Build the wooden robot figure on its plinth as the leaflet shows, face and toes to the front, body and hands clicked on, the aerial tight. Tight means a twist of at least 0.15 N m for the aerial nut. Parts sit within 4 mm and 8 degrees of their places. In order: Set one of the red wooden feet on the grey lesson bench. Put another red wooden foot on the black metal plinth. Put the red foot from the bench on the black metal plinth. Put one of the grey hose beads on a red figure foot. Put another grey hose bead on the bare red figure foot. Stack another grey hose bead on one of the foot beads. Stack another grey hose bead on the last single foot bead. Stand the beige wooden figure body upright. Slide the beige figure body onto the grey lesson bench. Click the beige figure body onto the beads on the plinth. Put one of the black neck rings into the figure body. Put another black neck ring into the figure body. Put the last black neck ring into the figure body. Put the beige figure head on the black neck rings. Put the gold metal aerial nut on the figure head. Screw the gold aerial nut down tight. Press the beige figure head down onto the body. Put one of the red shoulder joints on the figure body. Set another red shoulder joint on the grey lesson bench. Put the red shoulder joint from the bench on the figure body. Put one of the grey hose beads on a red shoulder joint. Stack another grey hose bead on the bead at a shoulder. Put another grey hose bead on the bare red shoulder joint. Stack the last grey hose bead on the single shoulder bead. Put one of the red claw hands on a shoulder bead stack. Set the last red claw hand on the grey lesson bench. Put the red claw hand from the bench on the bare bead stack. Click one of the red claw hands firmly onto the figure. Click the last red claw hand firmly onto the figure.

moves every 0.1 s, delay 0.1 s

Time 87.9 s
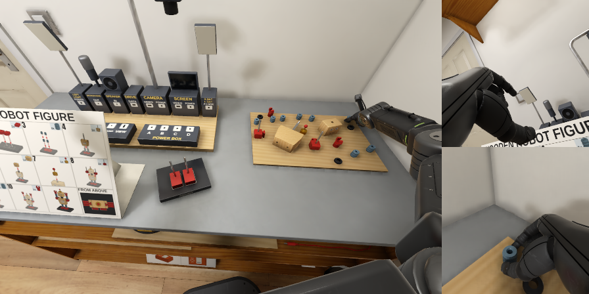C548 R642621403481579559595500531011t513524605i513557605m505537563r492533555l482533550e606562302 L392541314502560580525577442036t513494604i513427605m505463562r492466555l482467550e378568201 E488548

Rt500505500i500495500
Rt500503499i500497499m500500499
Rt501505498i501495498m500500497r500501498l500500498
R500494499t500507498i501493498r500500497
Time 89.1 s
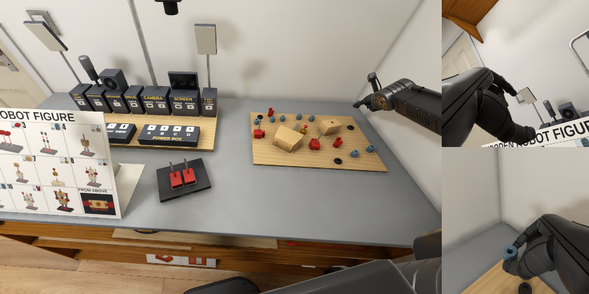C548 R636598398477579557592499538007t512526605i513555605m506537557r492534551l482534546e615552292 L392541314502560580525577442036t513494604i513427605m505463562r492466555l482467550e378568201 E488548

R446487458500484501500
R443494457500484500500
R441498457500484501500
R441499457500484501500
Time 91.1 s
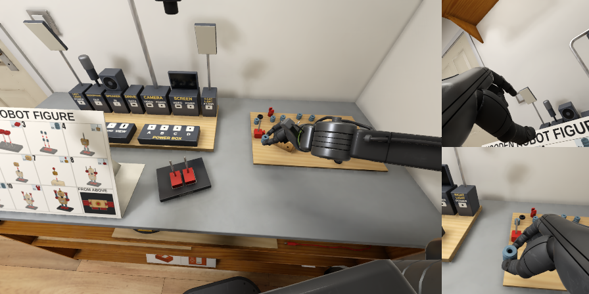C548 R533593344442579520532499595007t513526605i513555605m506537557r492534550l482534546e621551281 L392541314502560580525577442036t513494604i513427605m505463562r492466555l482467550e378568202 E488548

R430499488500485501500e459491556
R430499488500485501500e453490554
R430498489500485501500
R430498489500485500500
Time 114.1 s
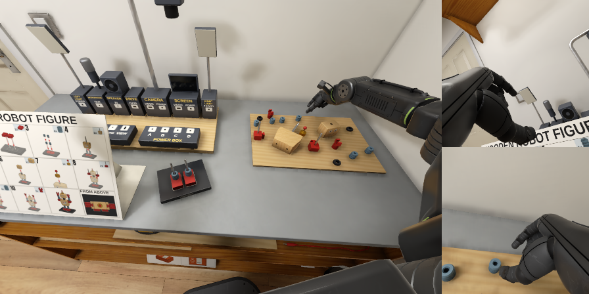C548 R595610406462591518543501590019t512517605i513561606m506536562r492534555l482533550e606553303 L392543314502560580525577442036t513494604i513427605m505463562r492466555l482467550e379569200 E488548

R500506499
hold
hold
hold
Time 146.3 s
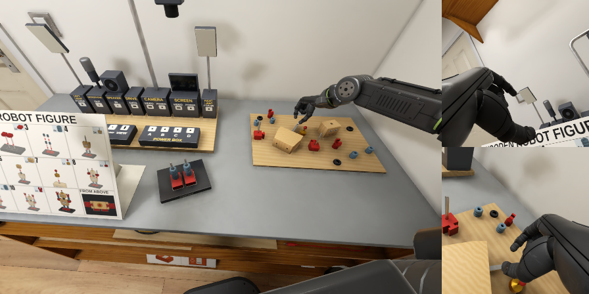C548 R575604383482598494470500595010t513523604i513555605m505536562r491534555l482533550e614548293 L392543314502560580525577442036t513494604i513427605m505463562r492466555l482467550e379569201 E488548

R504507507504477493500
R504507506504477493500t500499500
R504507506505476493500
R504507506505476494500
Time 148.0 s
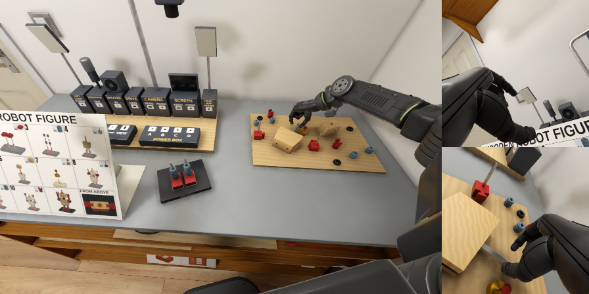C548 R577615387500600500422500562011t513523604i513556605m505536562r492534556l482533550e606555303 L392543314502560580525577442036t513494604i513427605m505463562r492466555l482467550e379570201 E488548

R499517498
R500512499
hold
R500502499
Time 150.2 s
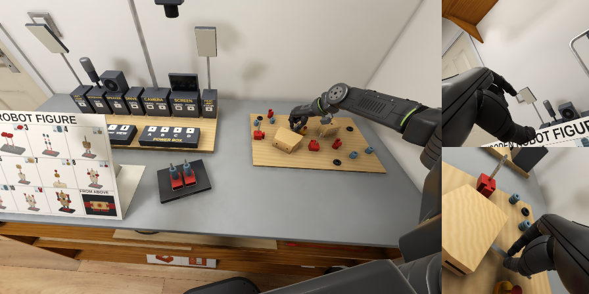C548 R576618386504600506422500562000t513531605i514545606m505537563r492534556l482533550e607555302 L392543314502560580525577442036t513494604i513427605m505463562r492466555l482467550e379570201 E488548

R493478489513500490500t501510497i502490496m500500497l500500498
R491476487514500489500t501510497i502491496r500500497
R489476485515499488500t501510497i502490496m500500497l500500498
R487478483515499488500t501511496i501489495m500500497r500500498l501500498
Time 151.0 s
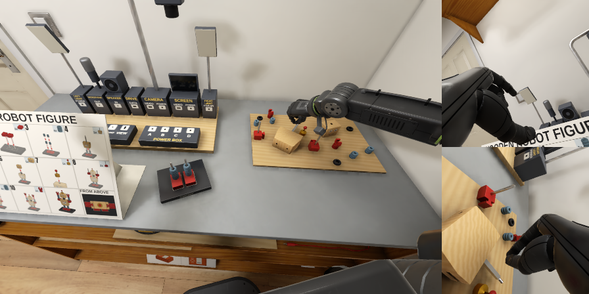C548 R570604378529588537421500562000t512534604i514542605m505537556r492534551l483533546e617549290 L392543314502560580525577442036t513494604i513427605m505463562r492466555l482467550e379570201 E488548

R483487478516500488500m500501500r500501499
R483489478516500488500m500500501r500501500l500501500
R482491477516500488500
R483494477516500488500m500500501r500500501l500500501
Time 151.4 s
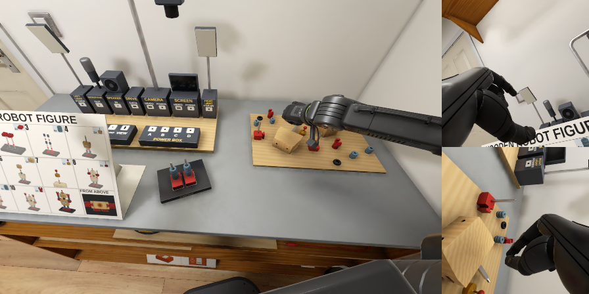C548 R565599372541575551422500562000t512533604i515542605m505537556r492535550l482534545e619550286 L392543314502560580525577442036t513494604i513427605m505463562r492466555l482467550e379570201 E488548

R483496477515500488500m500500501
R485498479513500490500
R486500482511500491500e495501508 Le500500501
R488502484510500492500e495501509
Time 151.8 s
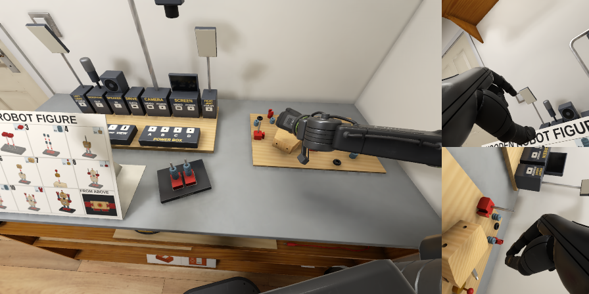C548 R560598365550560563422500562000t512533604i515542605m505537557r492535551l482534546e619551287 L392543314502560580525577442036t513494604i513427605m505463562r492466555l482467550e379570201 E488548

R489502486509500493500e494502510
R491502487508500494500e493503510
R492502488507500495500
R494501492505500496500
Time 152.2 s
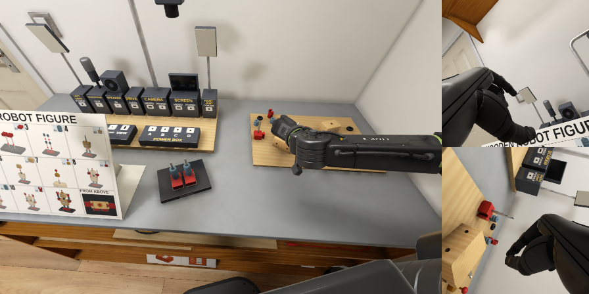C548 R556598361554549568422500562000t512533604i515542605m505537557r492535551l482534546e617552290 L392543314502560580525577442036t513494604i513427605m505463562r492466555l482467550e379570201 E488548

hold
R499500498t500502499
hold
hold
R504501503497500503500t500502499i500499499m500500501
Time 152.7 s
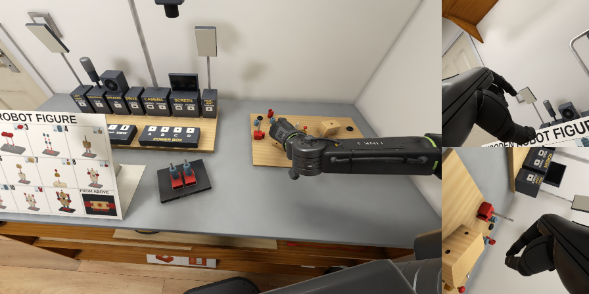C548 R555598360556545570422500562000t512533604i515542605m505537557r492535551l482534546e616552291 L392543314502560580525577442036t513494604i513427605m505463562r492466555l482467550e379570201 E488548

R507502507493500506500t500496500i499505501m500500503r500500502l500500501
R512504513488500509500t500490501i498513501m500500504r499500503l500499503
R515505518485500512500t500489501i498514501m500500504
R517506520483500514500i499510500r500500502
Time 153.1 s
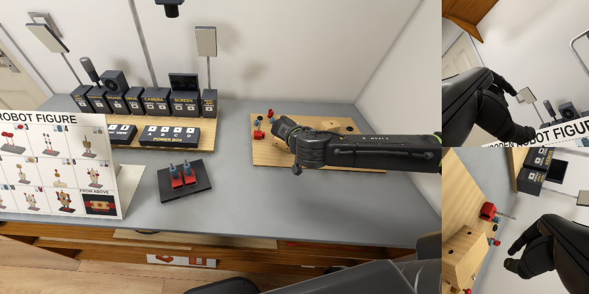C548 R557600362552555565422501562004t512527604i513550606m505537560r492534553l482533548e617552290 L392543314502560580525577442036t513494604i513427605m505463562r492466555l482467550e379570201 E488548

R518506522482500515500r500500502l500500501
R519506522481500515500
R519506522481499515500t501500500
R518506522481500515500r500499501l501500501
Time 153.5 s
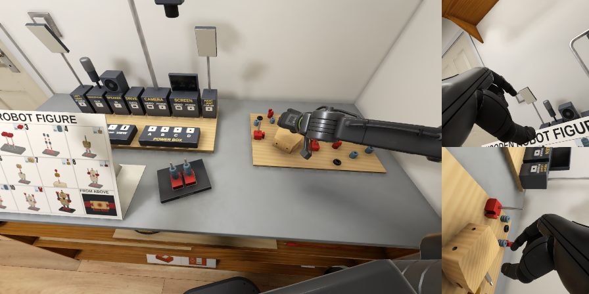C548 R563603369542575551422501562013t512522604i513557606m505537562r491534555l482533549e619550287 L392543314502560580525577442036t513494604i513427605m505463562r492466555l482467550e379570201 E488548

R518506522482500516500
R518506522482500516500
R519506523482500516500
R519506523481500515500
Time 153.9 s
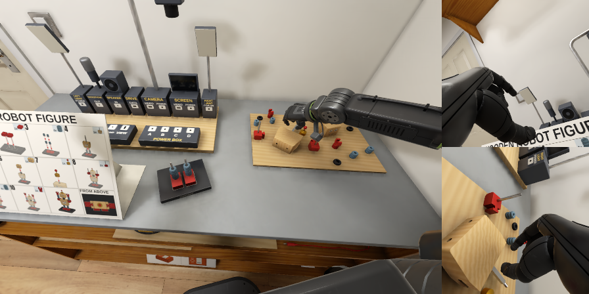C548 R568606376527590534421501562012t513522604i513557606m505537562r492533556l482533550e618549289 L392543314502560580525577442036t513494604i513427605m505463562r492466555l482467550e379570201 E488548

R518507523481501515500
R517507523482500515500
R516507522483500515500
R514506518486500513500
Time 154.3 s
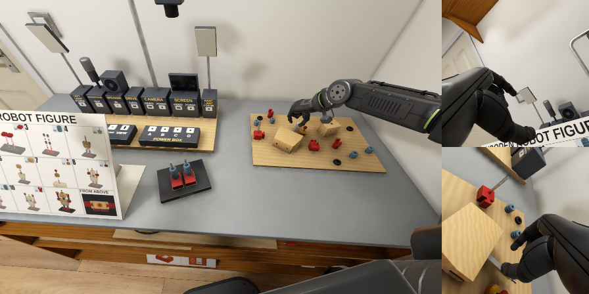C548 R574609383511599513422501562012t513522604i513557606m505537562r492533556l482533550e613549295 L392543314502560580525577442036t513494604i513427605m505463562r492466555l482467550e379570201 E488548

R511504514489500510500
R507502508493500506500
Re492500508
hold
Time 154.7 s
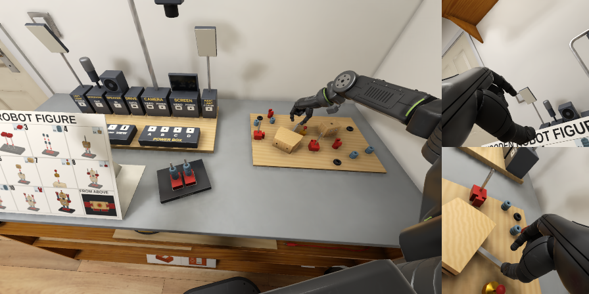C548 R577611388500600500421500562012t513522604i513557606m505537562r492533556l482533550e606552303 L392543314502560580525577442036t513494604i513427605m505463562r492466555l482467550e379570201 E488548

hold
Rt500501500
hold
R499504498
R498511497
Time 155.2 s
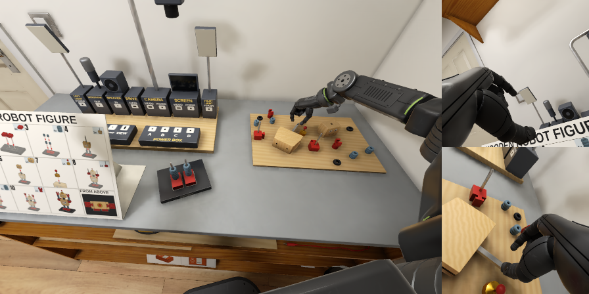C548 R577611388500600500421500562012t513522604i513557606m505537562r492533556l482533550e606551304 L392543314502560580525577442036t513494604i513427605m505463562r492466555l482467550e379570201 E488548

R498517496
R499519497
R499518498
R500518498
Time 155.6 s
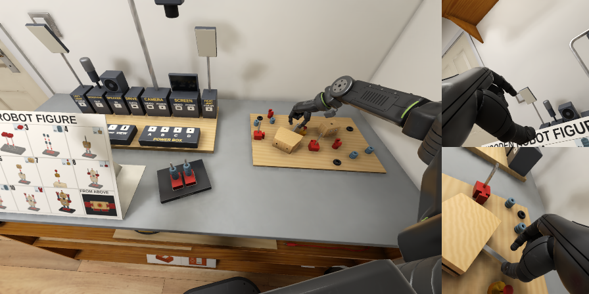C548 R577615387500600500421500562011t513523604i513557606m505537562r492533556l482533550e606553304 L392543314502560580525577442036t513494604i513427605m505463562r492466555l482467550e379570201 E488548

R500514499
hold
hold
hold
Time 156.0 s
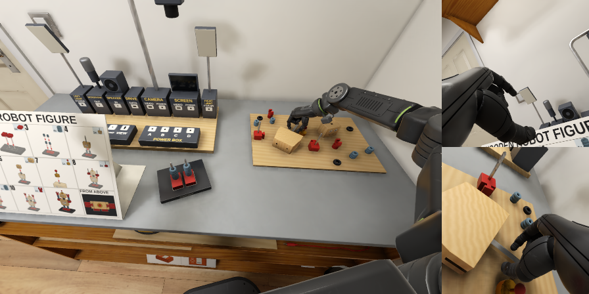C548 R577620387500600500421500562011t513523604i513557606m505537562r492533556l482533550e605556304 L392543314502560580525577442036t513494604i513427605m505463562r492466555l482467550e379570201 E488548

hold
Rt500504500i500494500
hold
Rt500504500i501494500
Rt500504500i501494500
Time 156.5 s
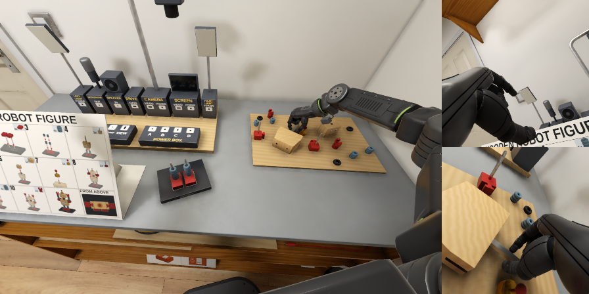C548 R577621387500600500421500562006t513526604i513552606m505537562r492533556l482533550e605556304 L392543314502560580525577442036t513494604i513427605m505463562r492466555l482467550e379570201 E488548

Ri501494500
Rt499504500i500494499
Rt499504500i500494499
Rt500501500i500496499
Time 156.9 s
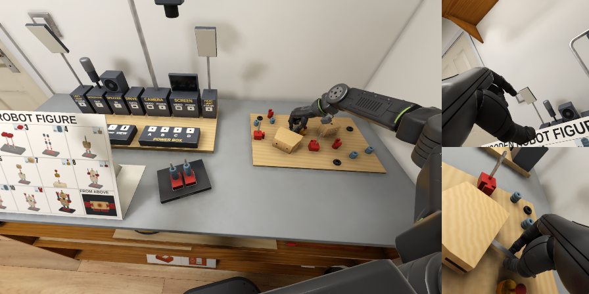C548 R577621387500600500421500562000t513529605i514547606m505537562r492533556l482533550e605556304 L392543314502560580525577442036t513494604i513427605m505463562r492466555l482467550e379570201 E488548

Rt501507497i502490496m500500499r500501498l500500499
Rt502513495i503485494m500500497r500500497l500500498
Rt502517494i503486494
Rt501518493i501488494m500500497r500500498l501500498
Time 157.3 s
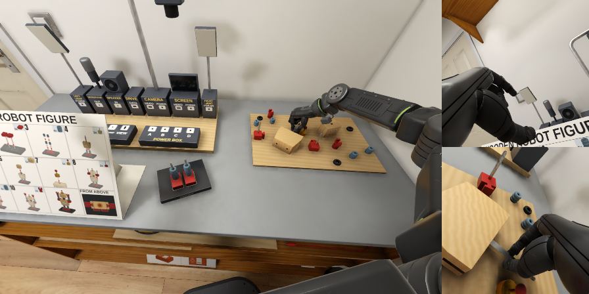C548 R577621387500600500421500562000t513527605i515543605m505537560r492534554l482533549e605556304 L392543314502560580525577442036t513494604i513427605m505463562r492466555l482467550e379570201 E488548

Rt501516494m500500497r500500498l501500498
Rr500500498
hold
Rt502515495i503486494m500500498r500500498l500500498
R499498498
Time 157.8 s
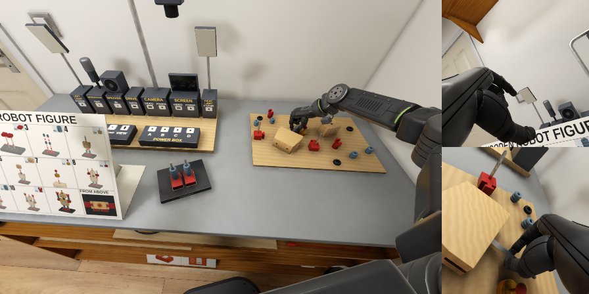C548 R577621387500600500421500562000t513529604i514545605m505537557r492533552l483533547e605556304 L392543314502560580525577442036t513494604i513427605m505463562r492466555l482467550e379570201 E488548

R499495498503500498500
R498490496505500496500t500515495i498485494m500500498r500501498l500501498
R498486495507500494500
R496483493509500493500
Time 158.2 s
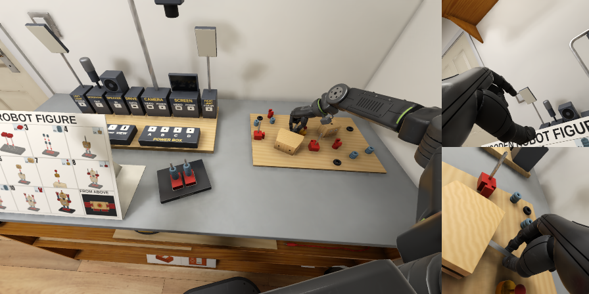C548 R577620387502600502421500562000t515530604i520545606m505537555r492534550l482533545e606555303 L392543314502560580525577442036t513494604i513427605m505463562r492466555l482467550e379570201 E488548

R494480491511500492500i498484493m500501499r500501499l500501499e514483486 Le499499501
R493478489513500490500
R491476487514500489500t502515494i499485493r500501499
R489476485514500489500
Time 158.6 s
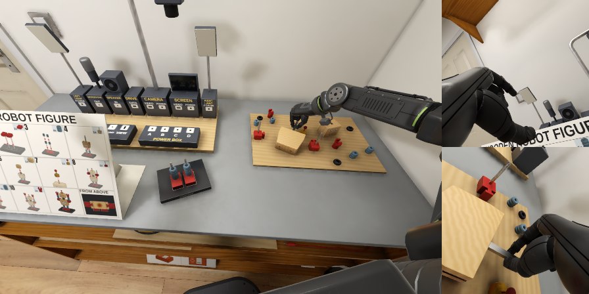C548 R575614385511598514422500562000t512530604i514545606m505538553r492535548l482535543e611549298 L392543314502560580525577442036t513494604i513427605m505463562r492466555l482467550e379569201 E488548

R487477483515500489500
R486479482515500488500t502515495i494485493r499501499
R485481481515500488500t503516494i493486493
R484483481515500488500t506515495
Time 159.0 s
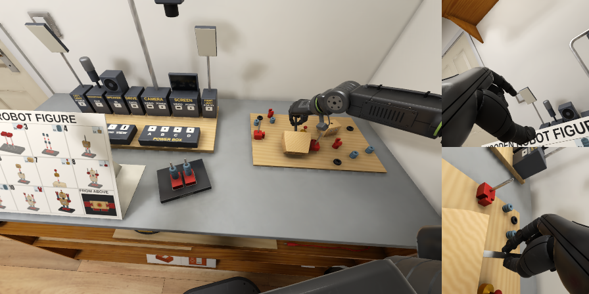C548 R572606380524592530422500562000t512530604i521543605m505538553r492536547l482535543e616546291 L392542314502560580525577442036t513494604i513427605m505463562r492466555l482467550e379569201 E488548

R483485480516500488500t509515494i500488494
R483486479516500488500
R483489478516500488500t511516494i500488495
R483492477515500488500i499487494
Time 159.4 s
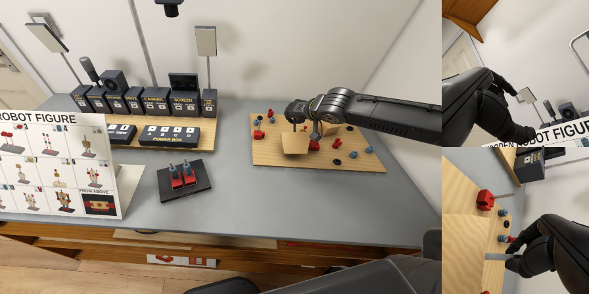C548 R567600375536581545422500562000t510530604i518544605m505538553r491536547l482535543e618547287 L392542314502560580525577442036t513494604i513427605m505463562r492466555l482467550e379569201 E488548

R482495476515500488500
R482498476515500488500t509514495i498484493
R484500478513500489500
R486503481511500490500
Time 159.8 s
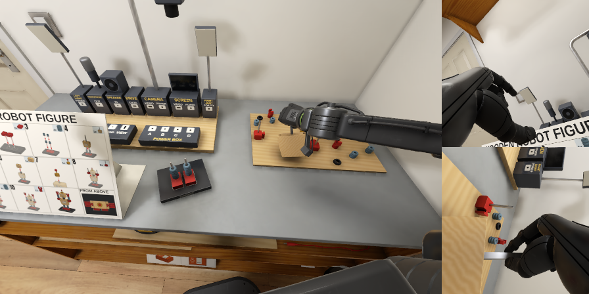C548 R561597368546566559422500562000t511531604i519544606m505538553r491536547l482535543e619548287 L392543314502560580526577442036t513494604i513427605m505463562r492466555l482467550e379569201 E488548

R489505484510501491500
R490505486509501492500
R491506487508501493500e490501514
R492506488507500494500
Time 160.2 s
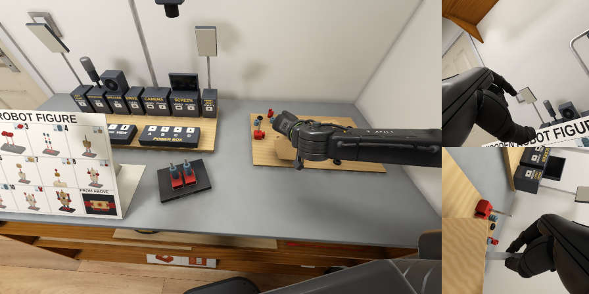C548 R557597363553553566422500563000t511531604i517545606m505538553r491536547l482535543e617549290 L392543314502560580526577442036t513494604i513427605m505463562r492466555l482467550e379569201 E488548

hold
R499505496502500497500
hold
hold
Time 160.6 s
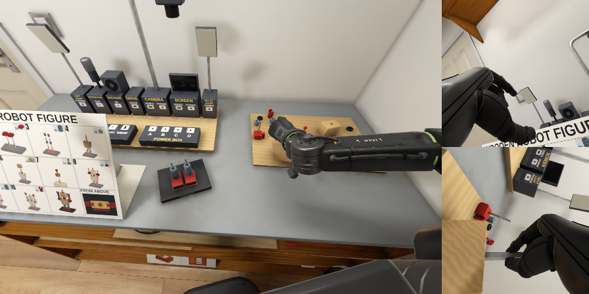C548 R554597360555546570422499563000t511531603i517545606m505538553r491536547l482535543e615550293 L392543314502560580526577442036t513494604i513427605m505463562r492466555l482467550e379569201 E488548

R503504500
hold
R504503498500500501500t509512496i500485494
R504500496503500503500t508511496i500486494
R506499493505500506500t508510497
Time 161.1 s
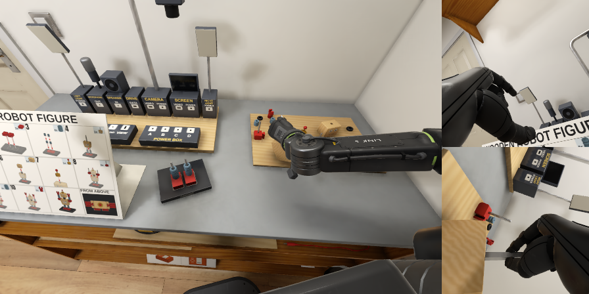C548 R554597360556545570422499563000t511531603i517545606m505538553r491536547l482535543e615550293 L392543314502560580526577442036t513494604i513427605m505463562r492466555l482467550e379569201 E488548

R509500491507500507500t507509497i499486494
R511501490508500508500
R512501490509500509500i498487494
R512502490509500509500i498488495
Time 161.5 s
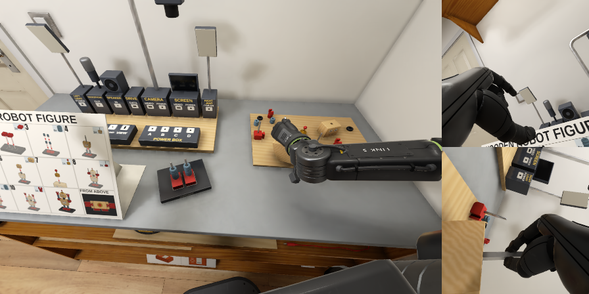C548 R556597357552544573422488562000t513531604i518545606m505538553r491536547l482535543e618552288 L392543314502560580525577442036t513494604i513427605m505463562r492466555l482467550e379569201 E488548

R512502490509500509500
R512503489509500509500
R511502489509500509500t503510497i501490496
R511504489509500509500
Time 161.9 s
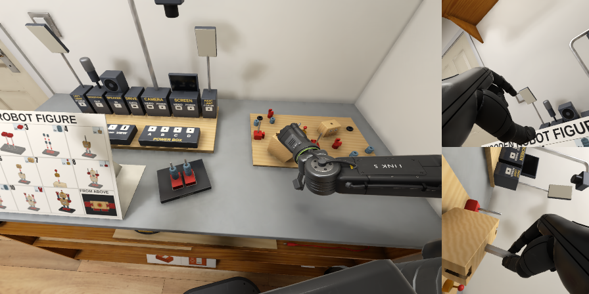C548 R559597354547541578424474560000t515530604i514545606m505538553r491536547l482535543e621554282 L392543314502560580525577442036t513494604i513427605m505463562r492466555l482467550e379569201 E488548

R511505489509500509500
R511505490509501508500
R510505491508501508500
R508505493506500506500t502508498i502488496
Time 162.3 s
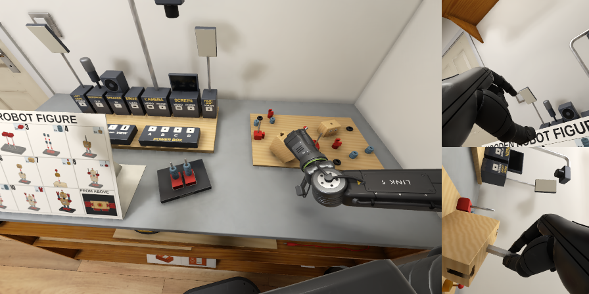C548 R562597351543537582428460556000t515531604i514547606m505538553r491536547l482535543e623556277 L392543314502560580525577442036t513494604i513427605m505463562r492466555l482467550e379569201 E488548

Rt502507498
Ri502487495
hold
hold
